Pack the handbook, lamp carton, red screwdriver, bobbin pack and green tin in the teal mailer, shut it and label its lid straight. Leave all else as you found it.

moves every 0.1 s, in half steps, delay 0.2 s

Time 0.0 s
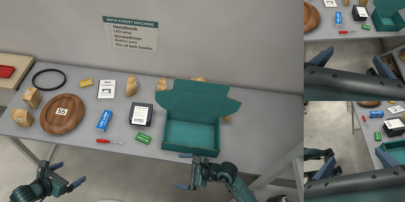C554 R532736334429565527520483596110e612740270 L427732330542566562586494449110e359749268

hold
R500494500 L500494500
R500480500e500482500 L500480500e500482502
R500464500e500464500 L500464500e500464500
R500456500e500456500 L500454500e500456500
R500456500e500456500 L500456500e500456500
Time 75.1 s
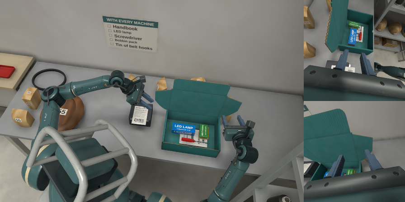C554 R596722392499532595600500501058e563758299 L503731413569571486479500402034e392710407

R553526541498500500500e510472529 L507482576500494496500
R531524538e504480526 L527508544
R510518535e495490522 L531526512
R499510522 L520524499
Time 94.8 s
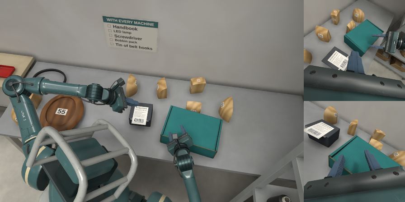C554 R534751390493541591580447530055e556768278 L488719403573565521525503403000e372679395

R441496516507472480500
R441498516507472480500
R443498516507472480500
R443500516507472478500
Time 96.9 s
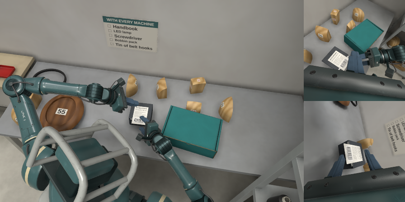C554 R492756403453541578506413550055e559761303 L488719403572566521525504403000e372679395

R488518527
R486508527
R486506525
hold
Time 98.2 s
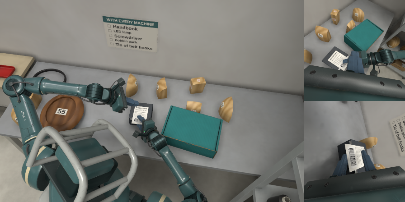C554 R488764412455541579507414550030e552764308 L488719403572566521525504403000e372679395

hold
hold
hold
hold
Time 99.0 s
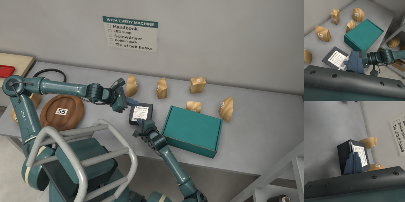C554 R488762412455541579507413549000e553763309 L488719403572566521525503403000e372679395

R549442483504504500500 L530512504500502502500
R583466477504506500500 L561524508500504502500
R604484473506508498500 L585532508500506504500e588490528
R608492471506508498500 L597534510498508504500e602492525
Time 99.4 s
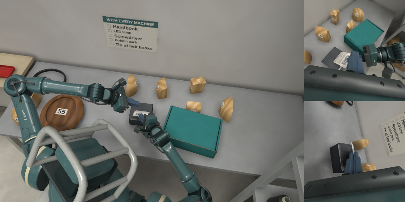C554 R496746408456540581508413548000e561757307 L492721404572566520524504403000e379678398

R608494471506508500500 L599536512498508504500e604500521
R608496471506508500500 L599536512500508502500
R608494471506508498500 L599536512500508502500
R608494471506508498500e531460422 L597536512498508502500
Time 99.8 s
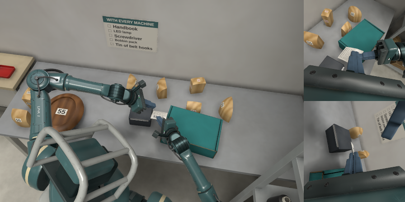C554 R516744403461537584509411544000e570752294 L510727406571569516519504402000e396678402

R610494471506510500500 L599536512498508504500
R606500473506510500500 L599536512500508504500
R593514478502508500500 L599536512500508502500
R573532483496506500500 L597538514500506502500
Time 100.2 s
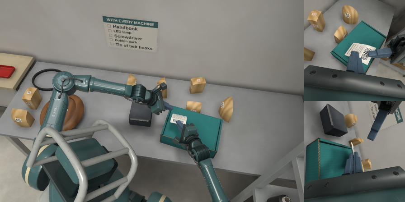C554 R540743396467534588511409539000e577743277 L532736408570571511513503401000e418684404

R540552491490502503500 L597536514500506502500
R514562499486500505500 L593536512500508504500
R500558504484500505500 L577530511500506502500
R500544504486500505500 L555522508500504500500
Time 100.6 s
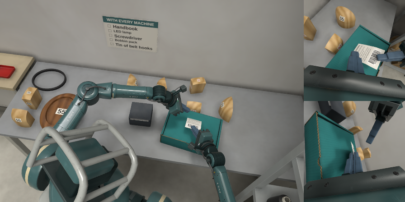C554 R556749392470535589513409540000e579738269 L553743411569572507507503400000e441696399

R500522502492500503500 L528510506500502500500
R498508500
hold
hold
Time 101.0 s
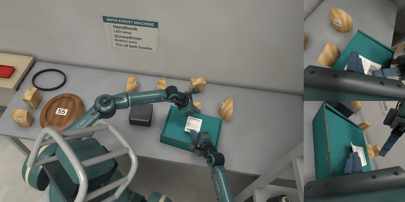C554 R556759393469542585516414548000e578740271 L566748412568574504503503400000e456704390

R500500500 L500500500
hold
L498514498
L494540496
L490560493
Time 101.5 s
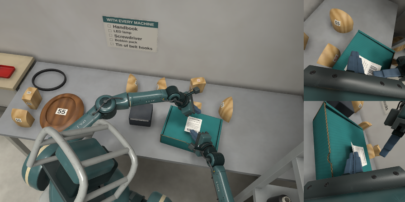C554 R556759393469542585516414549000e578740271 L566748412568573504503503400000e456705390

L490564493
L494558494
L496542496
L498524498
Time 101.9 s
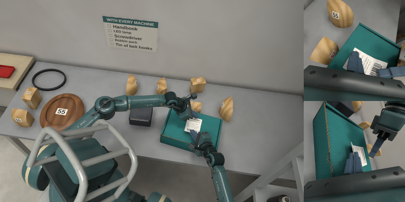C554 R556759393469542585516414549000e578740271 L564759411568573504503503400000e454709392

L500518498500500502500
hold
hold
R500502500498500500510
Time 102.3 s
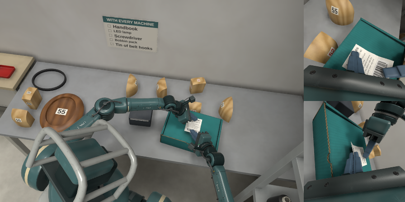C554 R556759393469542585516414548000e578740271 L564763410569572505503503400000e453711392

R500502500498500500508
hold
R500500500
R497494492
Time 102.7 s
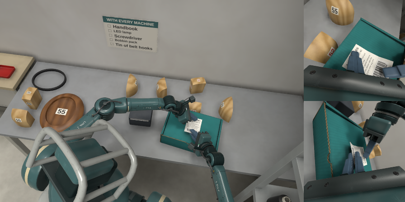C554 R556759393469543585516414549006e578740271 L564763410569572505503503400000e453711392

R495486478
R490474463 L500510498
R487460451 L498494494
R496446446 L495486478
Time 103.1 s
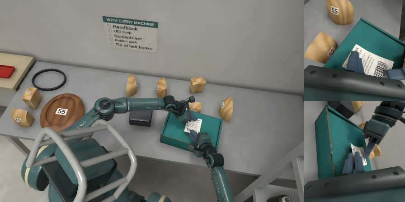C554 R555757390469543585516414549006e579739269 L564763410569572505503503400000e453711392

R514436443 L487482453
R534430444500500502500 L485498449
R547432449 L490518469
R545440457500500500500 L495524488e498496500
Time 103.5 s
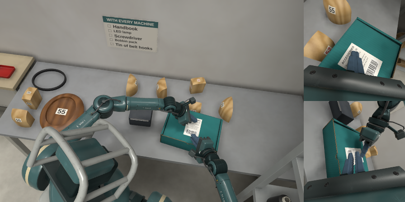C554 R556744377469543585516414549006e581719254 L562761404568573504503503400000e450706394

R536454468 Le502498500
R525470480 L498502498
L498490496
L495484478
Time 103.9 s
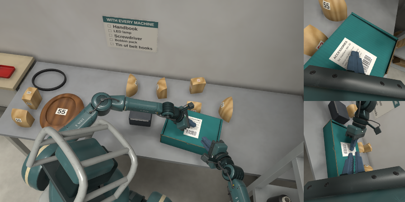C554 R564733369469543585516414549006e579701247 L561764401568573505503503400000e450705394

L487486453
R500500498 L485502449
L490518469
L497522488
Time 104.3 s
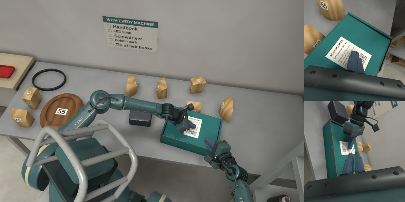C554 R565731368469543585516414549006e579699247 L559762396568573505503503400000e449701395

L500514496
L500492496502500500500
L500466494504500500500
L500454496506500500500
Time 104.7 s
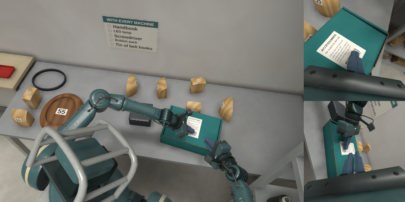C554 R565731368469543585516414549006e579699246 L558764392568573505503503400000e449700395

L498474498
hold
hold
L500500500
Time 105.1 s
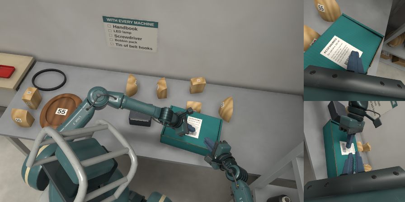C554 R565731368469542585516414549006e579699246 L557758391568573507504507400000e448695395

hold
hold
L500498500
hold
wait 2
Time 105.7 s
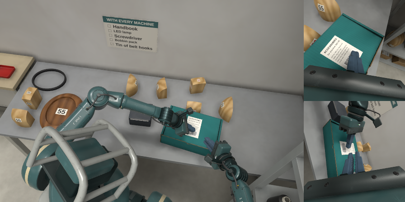C554 R565731368469543585516414549006e579699246 L557758391568573507504506400000e448695395

R505486486500500500540 L478486501500502498540
R512472469500502500540 L454470503500502498540
R513460459500502500540 L434456506500500500540
R515460455500500500540 L426450507500500500540e431448519
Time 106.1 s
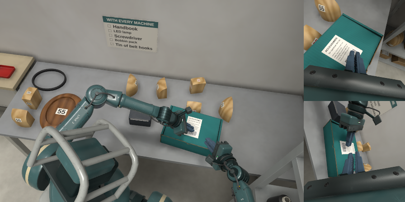C554 R566729366469542585516414549011e578697246 L554756392569572507503506400008e446694396

R519460457500500500536 L424450507500500500538
R517462459 L428452505
R514468465 L442460506
R510476473 L458474505
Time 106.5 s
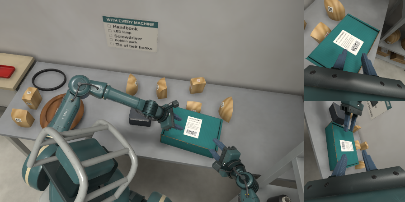C554 R569721356469542585516414548047e571688237 L538745393569572507503506400044e431683400

L480488501
R502498496 L494496500
R500500500
hold
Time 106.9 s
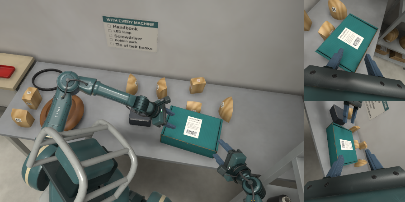C554 R571716351469542585516414549060e567685233 L531740394569572507503506400060e421679401

hold
hold
hold
hold
